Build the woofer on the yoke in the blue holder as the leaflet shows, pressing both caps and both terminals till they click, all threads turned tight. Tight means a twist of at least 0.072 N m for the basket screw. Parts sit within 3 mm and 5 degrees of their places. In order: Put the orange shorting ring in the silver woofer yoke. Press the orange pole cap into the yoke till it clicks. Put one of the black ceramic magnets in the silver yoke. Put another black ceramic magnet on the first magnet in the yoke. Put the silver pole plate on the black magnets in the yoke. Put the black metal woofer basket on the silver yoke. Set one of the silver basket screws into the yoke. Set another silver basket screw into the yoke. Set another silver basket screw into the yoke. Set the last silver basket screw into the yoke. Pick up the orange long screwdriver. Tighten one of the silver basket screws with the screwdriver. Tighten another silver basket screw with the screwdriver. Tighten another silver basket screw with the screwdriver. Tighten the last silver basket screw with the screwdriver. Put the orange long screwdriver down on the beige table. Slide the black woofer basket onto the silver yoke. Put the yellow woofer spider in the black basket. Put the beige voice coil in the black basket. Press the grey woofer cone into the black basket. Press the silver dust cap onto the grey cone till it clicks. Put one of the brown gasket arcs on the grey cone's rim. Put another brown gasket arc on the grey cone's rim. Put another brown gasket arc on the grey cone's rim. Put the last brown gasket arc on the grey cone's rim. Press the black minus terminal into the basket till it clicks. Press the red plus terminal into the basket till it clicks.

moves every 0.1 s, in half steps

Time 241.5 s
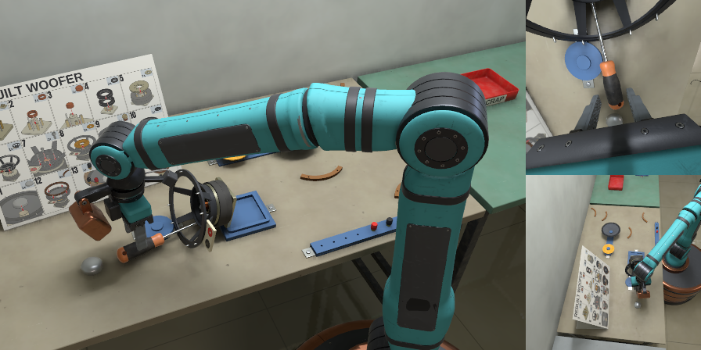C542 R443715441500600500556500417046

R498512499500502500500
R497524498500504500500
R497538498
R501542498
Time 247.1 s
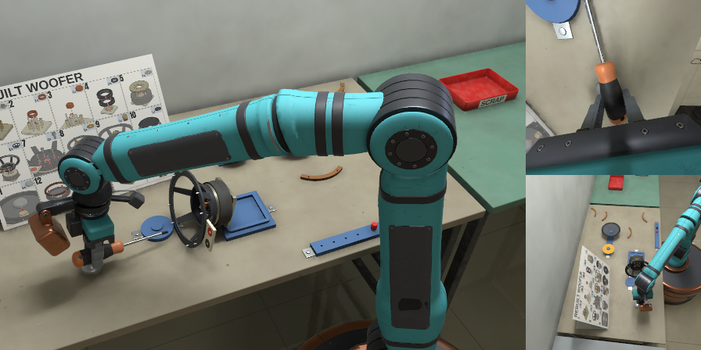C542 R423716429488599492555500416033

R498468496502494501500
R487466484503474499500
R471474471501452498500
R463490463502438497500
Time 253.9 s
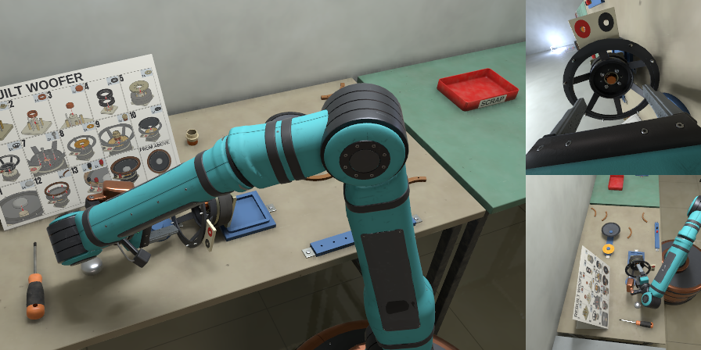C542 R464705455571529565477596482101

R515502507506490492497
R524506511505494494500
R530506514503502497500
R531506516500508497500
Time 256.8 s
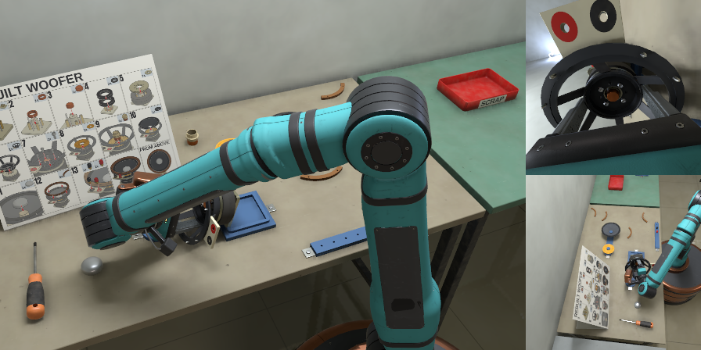C542 R478708462573534559472594480095

R514486505488502523500
R514486505488502524500
R514482504489502524500
R512482503490502522500
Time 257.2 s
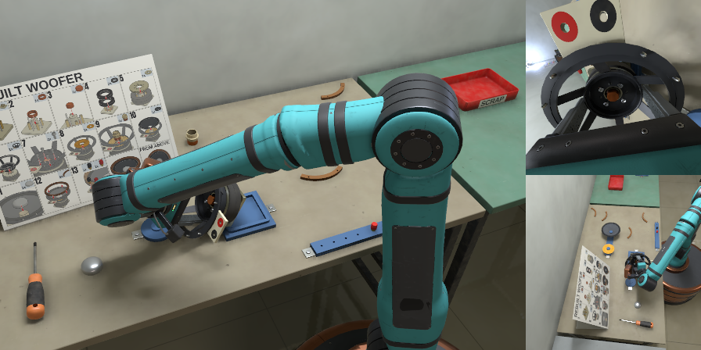C542 R480707464567551554456586473095

R512482503493502519500
R508484502495502511500
hold
hold
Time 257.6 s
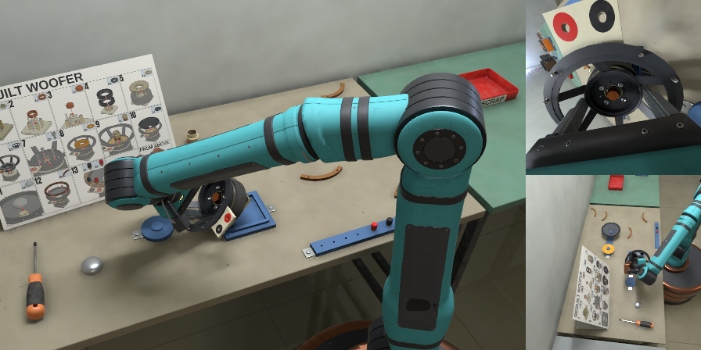C542 R482705465562560551448580470095

hold
R501492498499500502500
R504494500497500505500
R508494502494500510500
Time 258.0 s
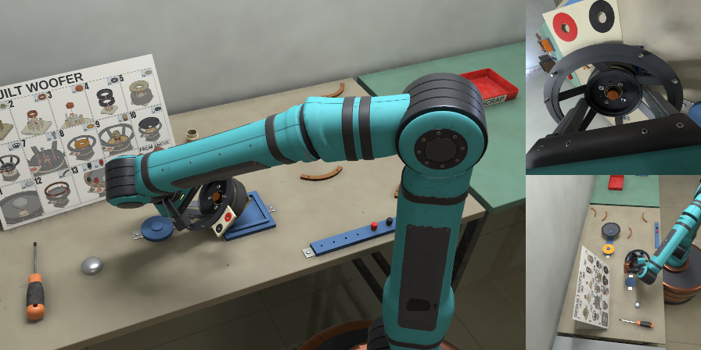C542 R482705465562561550447579469095

R508494502492500514500
R510494503490500517500
R511494504490500522500
R515496506488500525500
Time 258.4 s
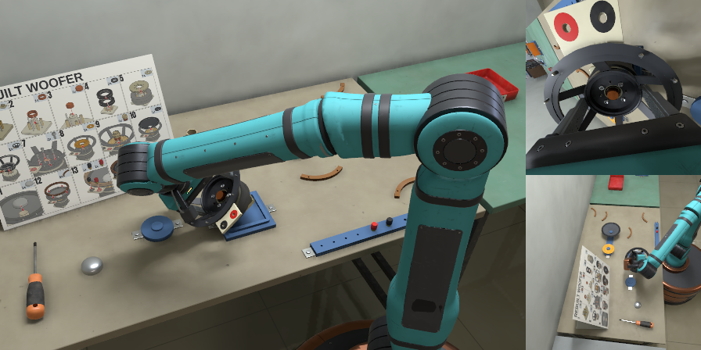C542 R484705466554571546438570465095

R515496506487500527500
R518498505484500528500
R517498507484500528500
R518500508483500530500
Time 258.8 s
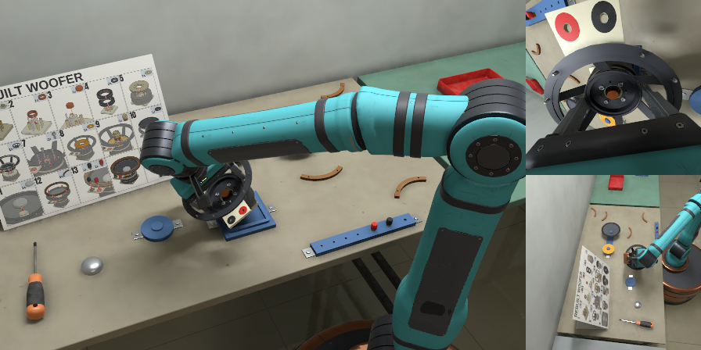C542 R487705468540584537426553458095

R518502508485500531500
R518502505486500529500
R518502505488500525500
R516504504486500524500
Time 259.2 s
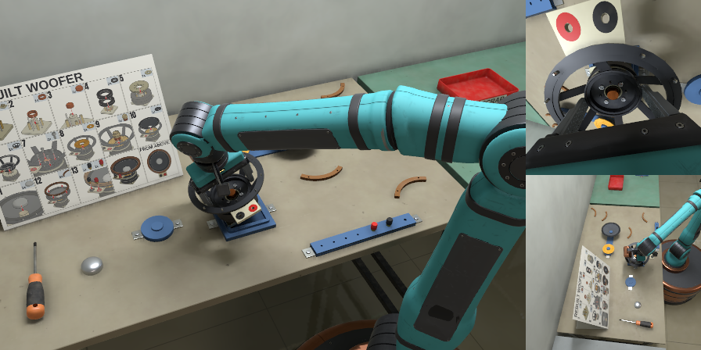C542 R490706469521594528418533454095

R515504506487500523500
R515504506488500521500
R513504505489500519500
R510504503491500516500
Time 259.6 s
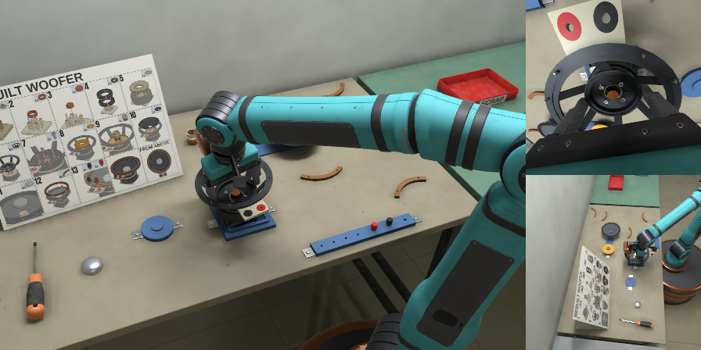C542 R493708471506598519414515451095

R508502502493500512500
R506502501497500510500
R506502501498500508500
hold
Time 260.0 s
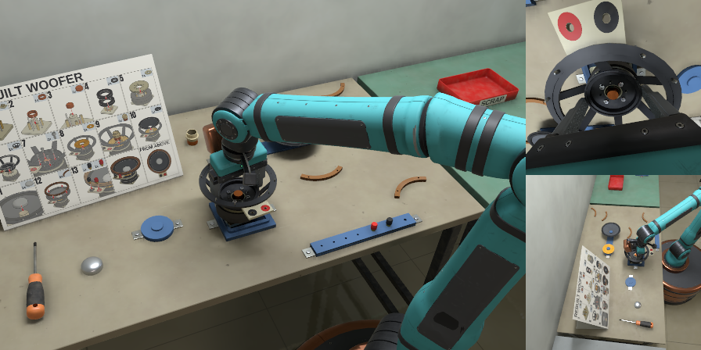C542 R494708471497599515413505451095

hold
hold
R501494498500500500500
hold
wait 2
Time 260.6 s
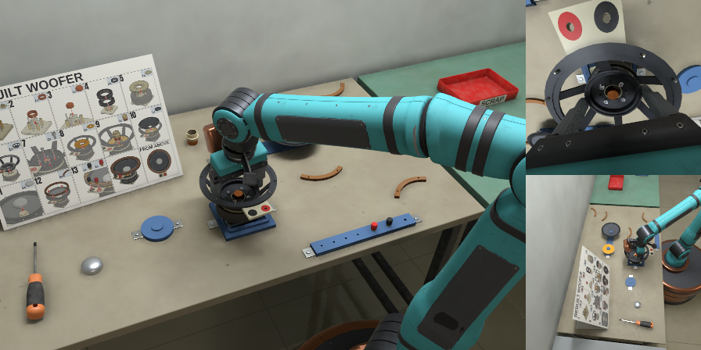C542 R494708471497599515413505451095

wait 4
R501498498500500500510
hold
hold
hold
R503500499
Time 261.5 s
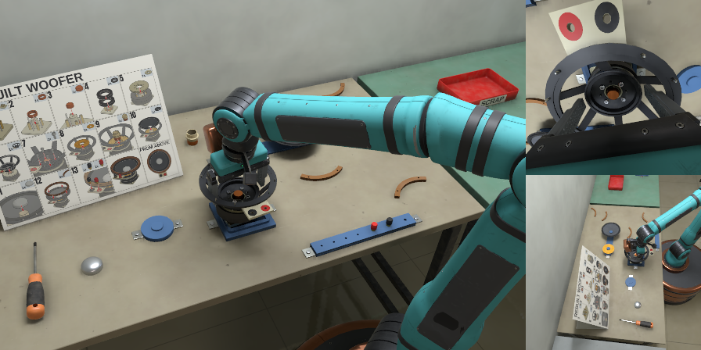C542 R494708471497599514413505451105

R503506499496502502491
R503512499495502504500
R503514499493502505500
R503512499494502503500
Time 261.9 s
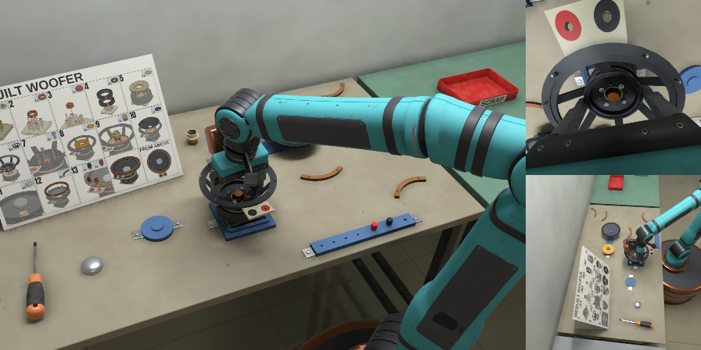C542 R494710471496599512413502451096

R503506499496502503500
hold
R503502499502500501460
R502500501500500500460
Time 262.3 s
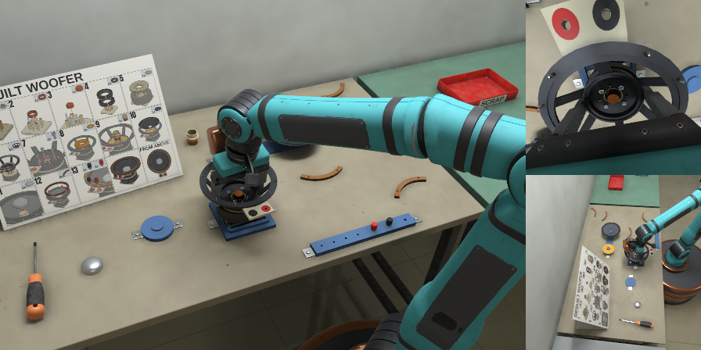C542 R494711471494599510412499452096

R502500501501500498460
R502500501501500498490
R502500501501500498490
R503500499500500500490
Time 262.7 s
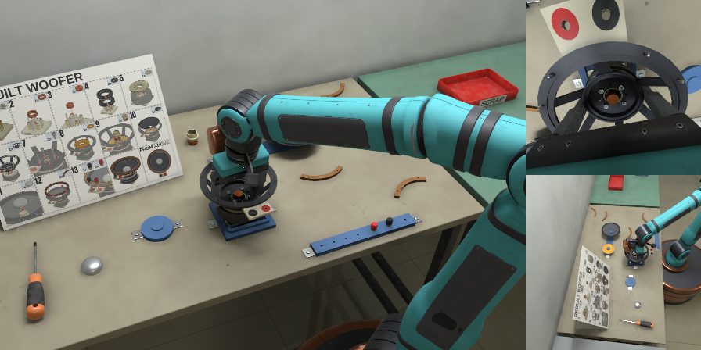C542 R494711471494599510412499452095

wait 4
R502496501
R503494499
R503490499
R503488499
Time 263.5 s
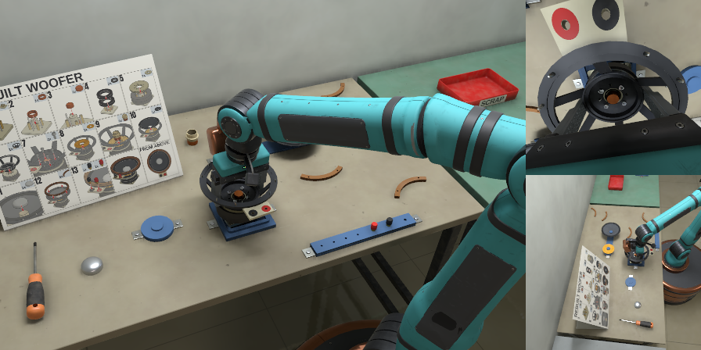C542 R494711471494599509412499452095

R504486500503502499500
R507486499501506498500
R510488499501508498500
R511488497501510498500
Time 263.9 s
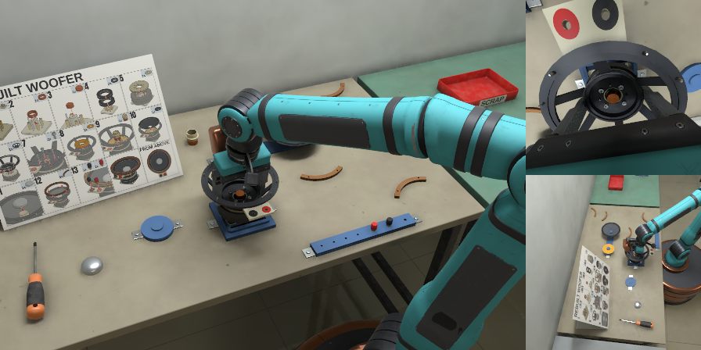C542 R495711471495599510411500455095

R511488497501508498500
R508490497501508498500
R505490498
hold
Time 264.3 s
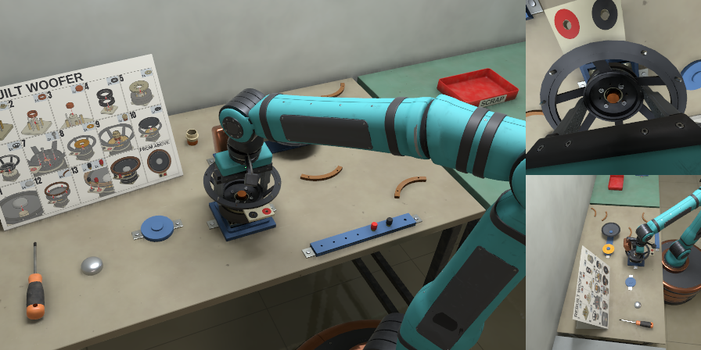C542 R496711471496599510409500459095

hold
R505490498
R506490496
R507488494
R507490494
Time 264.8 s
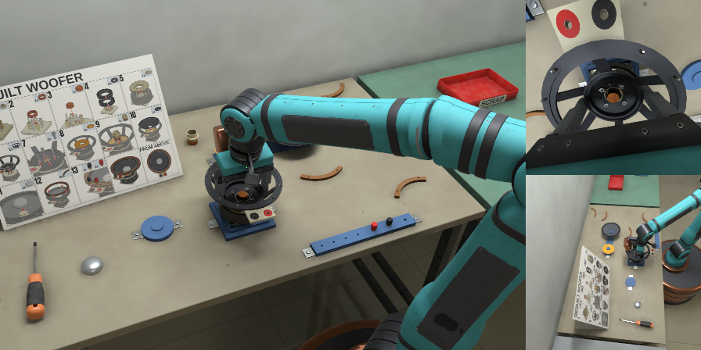C542 R497710471496599510409500459095

hold
R504492495
R503496497
R503500497
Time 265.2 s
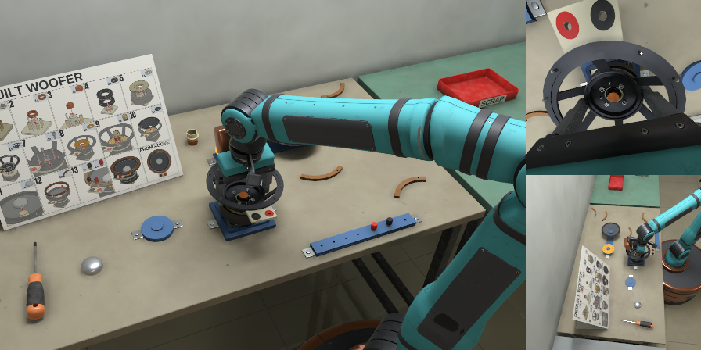C542 R497711471496599510409500459095

R501502498
R502504495
R502508496
R502512496
R502514496
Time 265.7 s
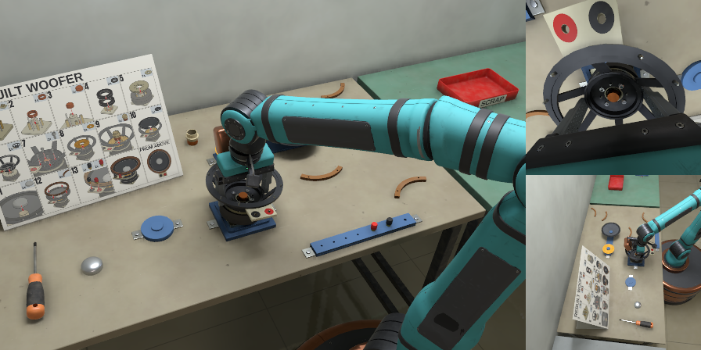C542 R497711471496599511409501459095

R502516496
hold
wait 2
R503506499
R504502500
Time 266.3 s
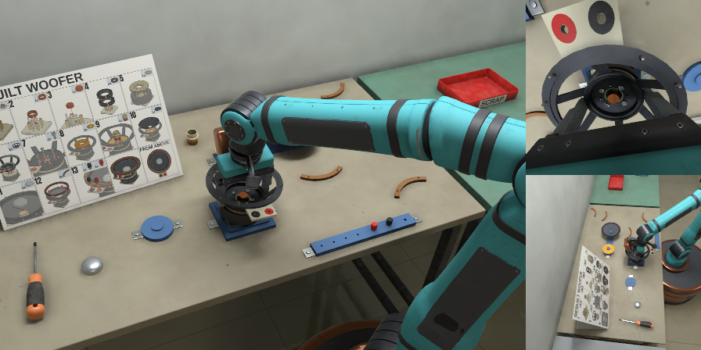C542 R497711471496599511409501459095

R505500502
R505498502
R507498503
hold
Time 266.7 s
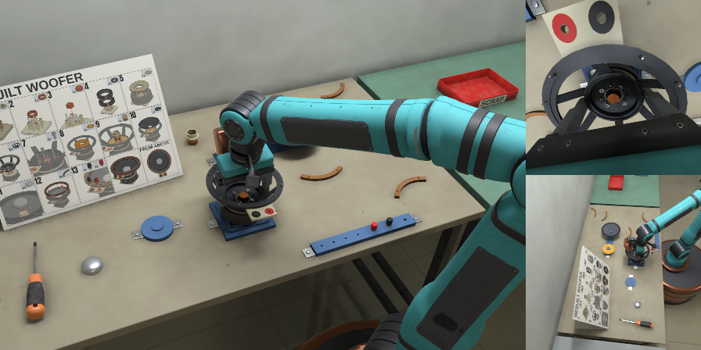C542 R497712471497599510409502459095

R507498503
hold
R504500502503502497500
R502504501506502492500
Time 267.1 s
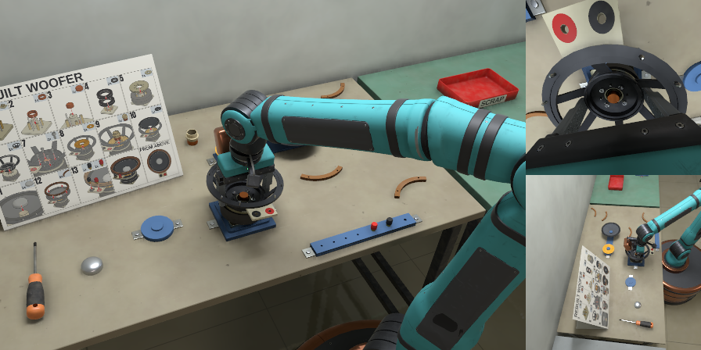C542 R497711471497599510409501459095

R500506500507502490500
R500506500507500490500
R500504500
R502504501
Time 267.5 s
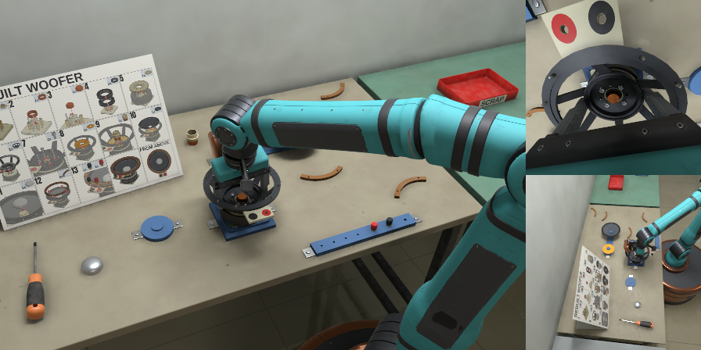C542 R496712471504599515409509459095

hold
hold
R503498499
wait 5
R501498498
hold
R501498498500500500510
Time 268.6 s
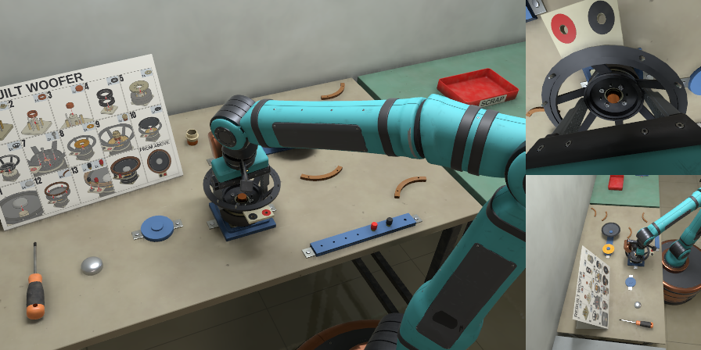C542 R496712471504599515409509459095

hold
hold
hold
R501498498497500501500
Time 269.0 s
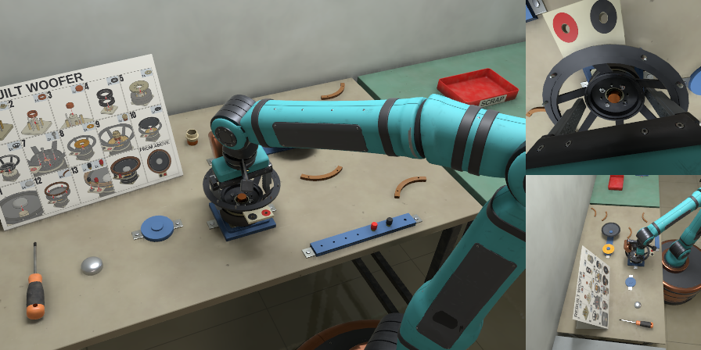C542 R497712471503599514409509459104

R501496498489504506492
R500488500478506510500
R500470500477504507500
R500448500482502501500
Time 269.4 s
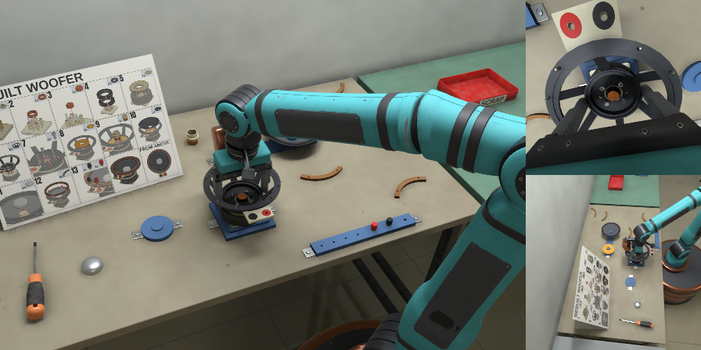C542 R496709471500600502408501461096

R503434497
R501428503
R497426527
R491434557498500499503
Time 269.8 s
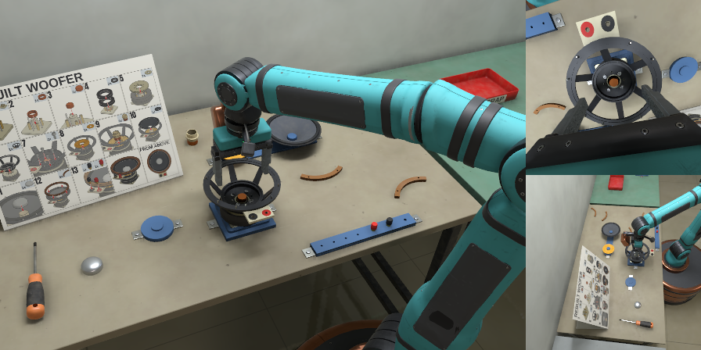C542 R496696474500600500408500461097

R486464594
R482500619
R481528631
R483542632
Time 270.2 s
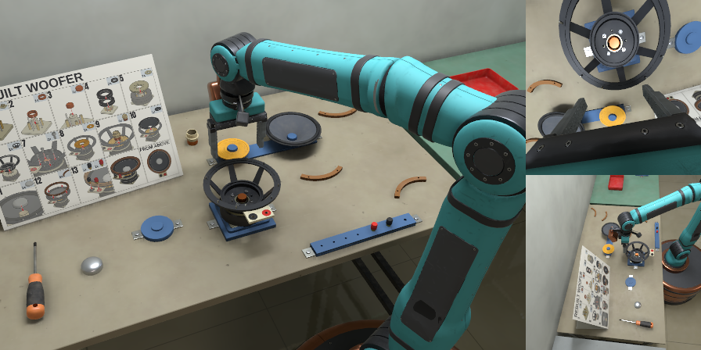C542 R493696495501600499408500461099

R484550630
R484556626
R483564617
R486570600
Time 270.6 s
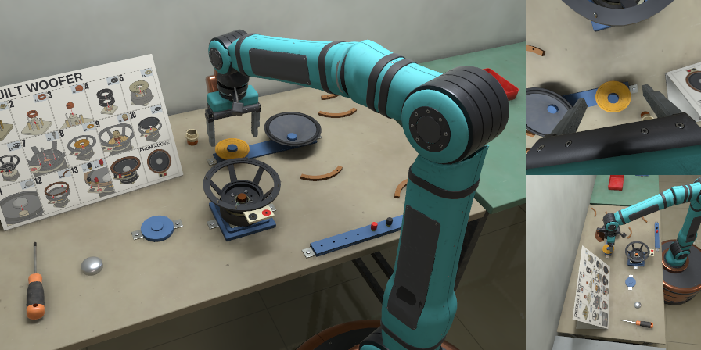C542 R489707518501600498408500461099

R492564566
R498550532
R501528507
hold
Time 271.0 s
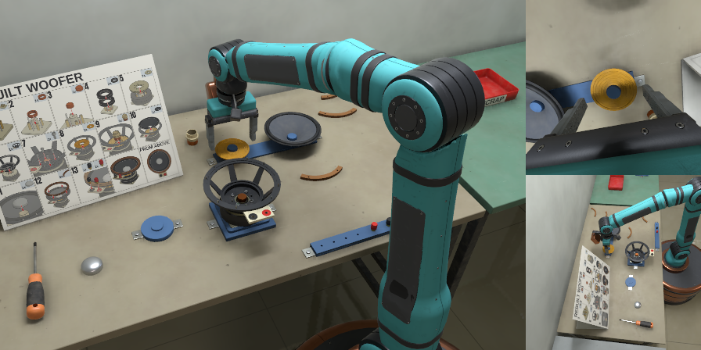C542 R488716524501600499408500461099

R503502499502500501500
hold
hold
R501506498
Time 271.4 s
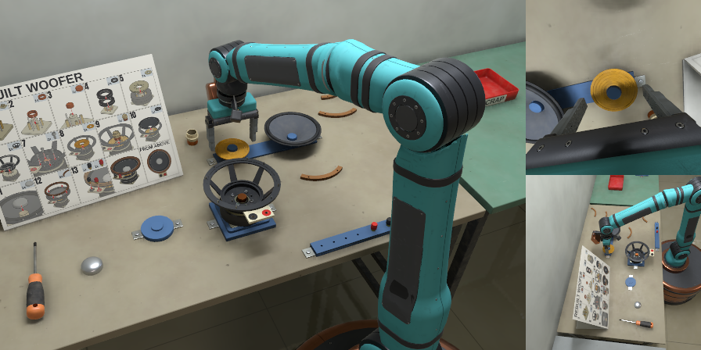C542 R488716524501600500408500461099

R501514498
R501522498
R501520498
R502514496
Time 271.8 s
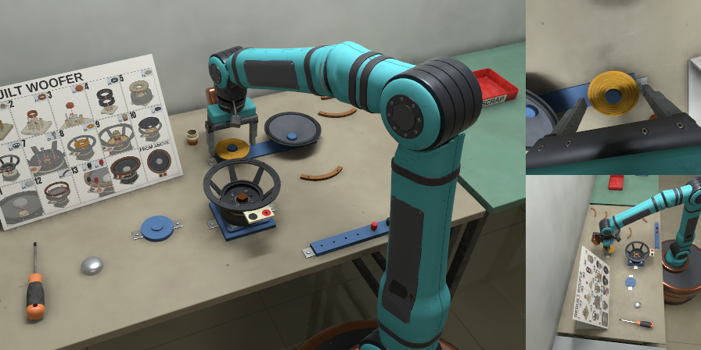C542 R488720524501600500408500461099

R501504498502500501460
R503500499501500503460
R503498499499500502460
R503498499500500500490
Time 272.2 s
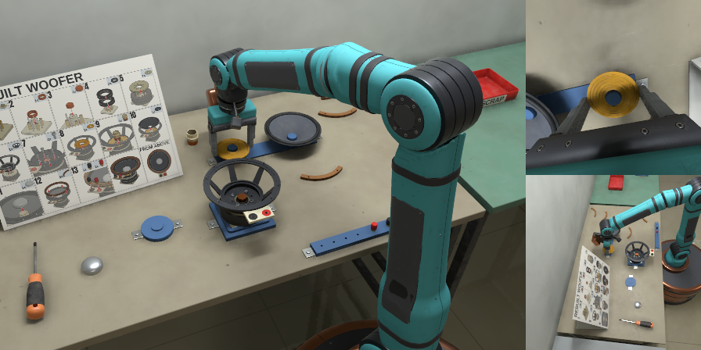C542 R488721524500600500408500461087

R503496499500500500490
R501482498500500500490
R501464498
R503432493
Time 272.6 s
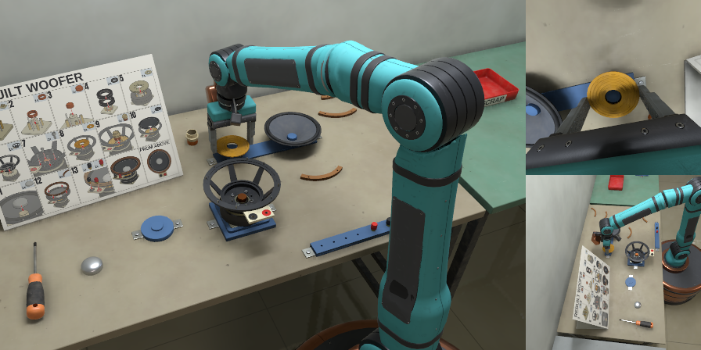C542 R488717524500600500408500461087

R505410483
R509396454
R512404425
R518424397
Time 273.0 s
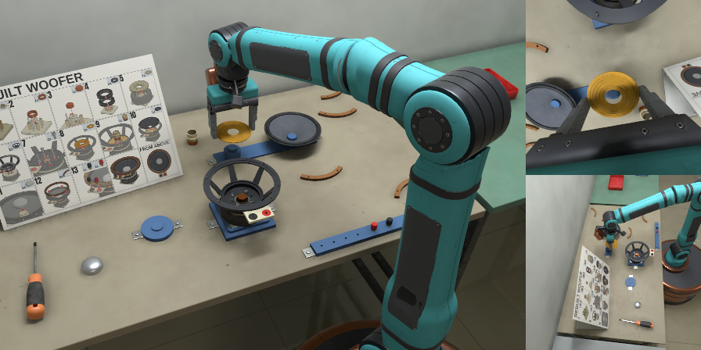C542 R490700515500600500408500461087

R521448379
R521472368
R521486363
R521494363
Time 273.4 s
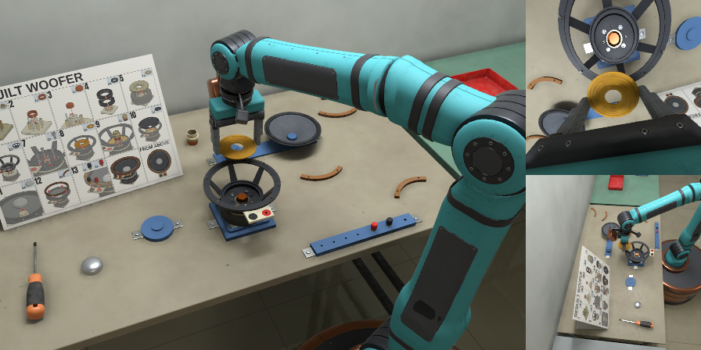C542 R493694491500600500408500461087

R521502368
R519534389
R515564417
R509572454
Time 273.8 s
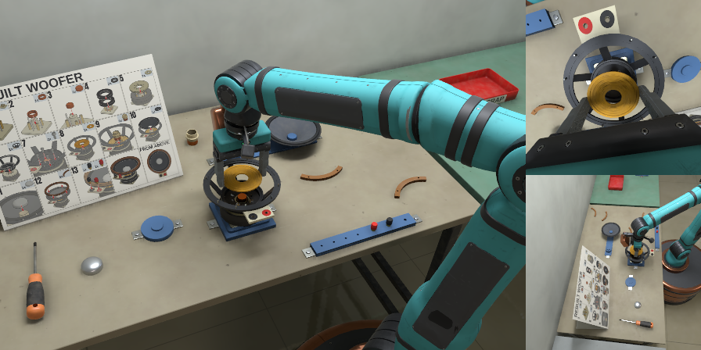C542 R496702472500600500408500461087

R503556482
R500530494
hold
hold
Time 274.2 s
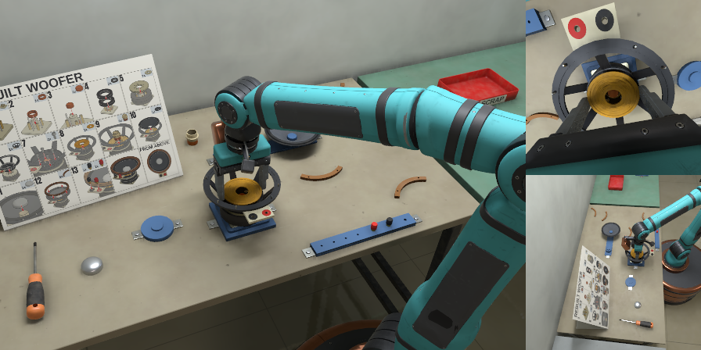C542 R496707471500600500408500461087

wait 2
R502500501
R502506501
R500508500502500501500
hold
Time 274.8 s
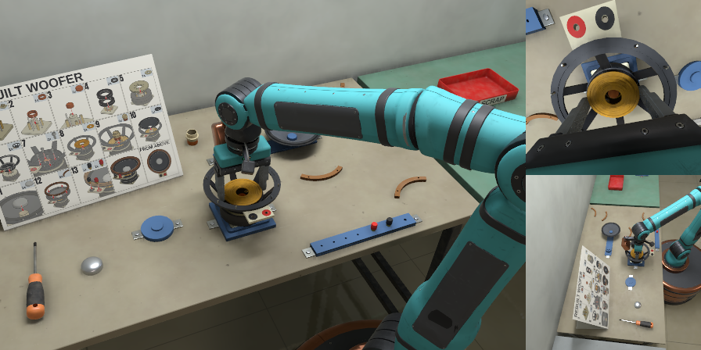C542 R496709471500600500408500461087

R501500498
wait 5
R501500498
hold
hold
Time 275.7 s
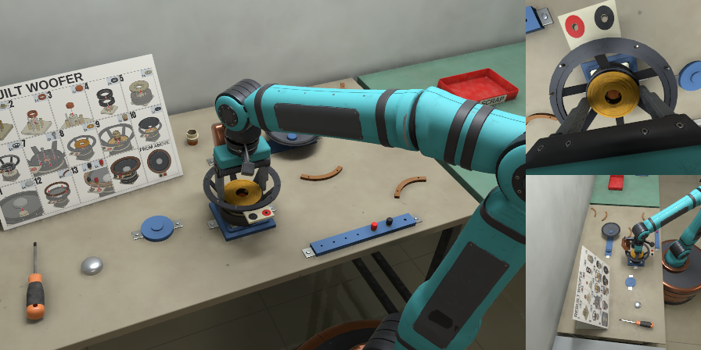C542 R496709471500600500408500461087

R501500498500500500510
R501500498500500500507
hold
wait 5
R501484498
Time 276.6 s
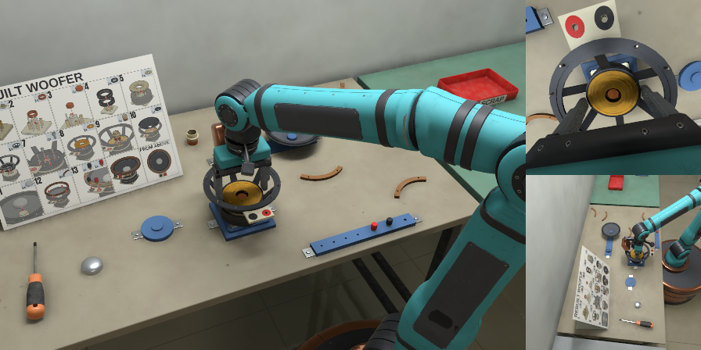C542 R496709471500600500408500461094

R501466498
R500444500
R500432506500504500500
R493430536500522500500
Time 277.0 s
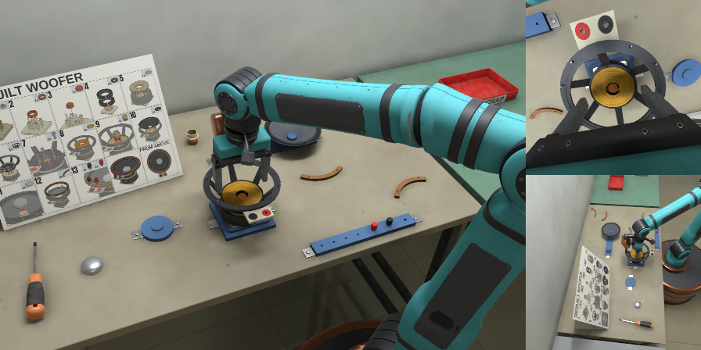C542 R496700471500600500408500462094

R486440570500542500500
R477464596500558500500
R473488609500566500491
R473506615500570500500
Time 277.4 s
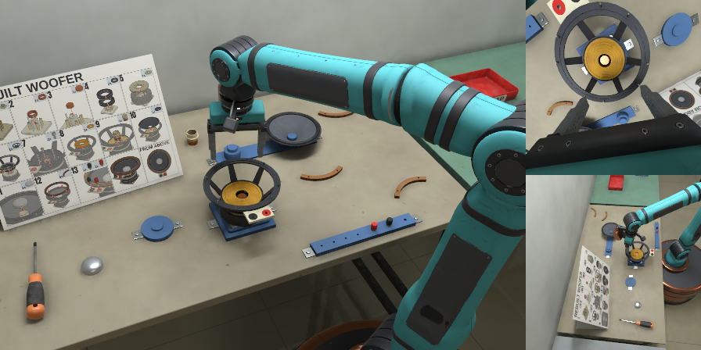C542 R492693487500600500400500493085

R474516616500572498492
R473518617502572498500
R472520616502572500492
R473520616502570499500
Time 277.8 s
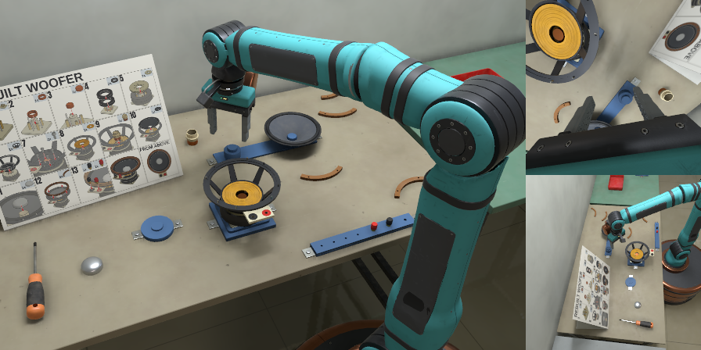C542 R487696509500600500408500539069

R474520615500570500492
R473518616502570499500
R474518615503570500491
R469518612503570500500
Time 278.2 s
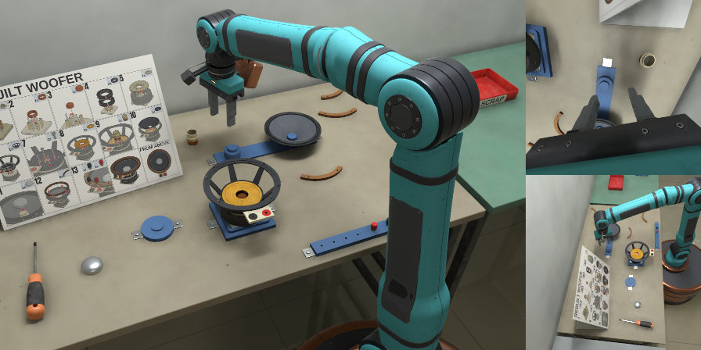C542 R482700530501600500434501575052

R462518610502570501492
R445518601500568500500
R428520584500564500500
R418528549502548501500
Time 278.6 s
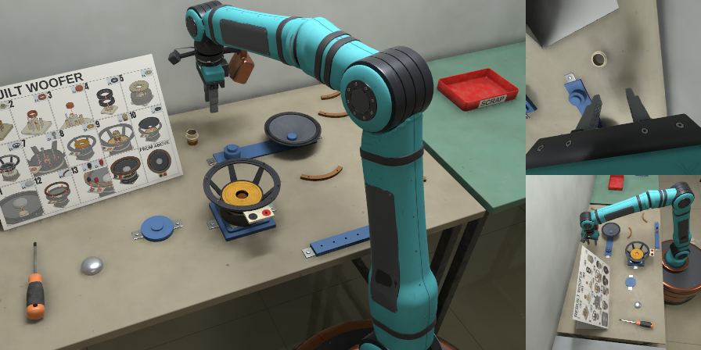C542 R472704549501600499473501596044

R420538513502530501500
R446544483
R477546466
R499532453
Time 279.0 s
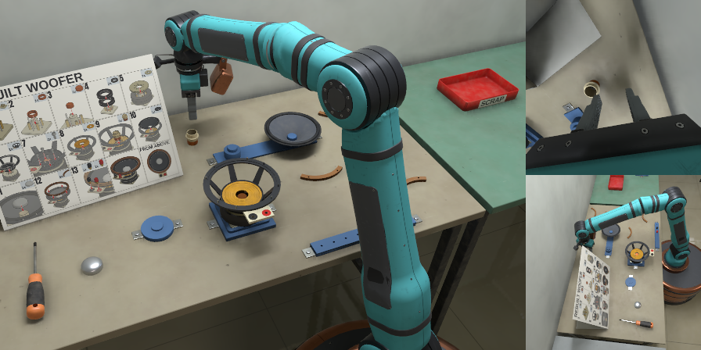C542 R461712549501600500486500599044

R504514446
R503504450
R502504458
R502504474
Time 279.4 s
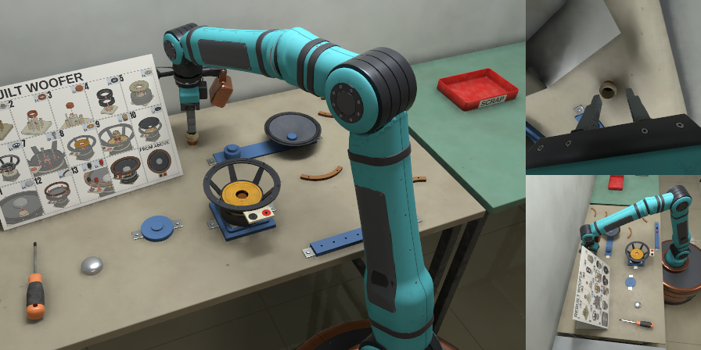C542 R461715540500600500486500599044

R502500488
hold
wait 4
R504496499
hold
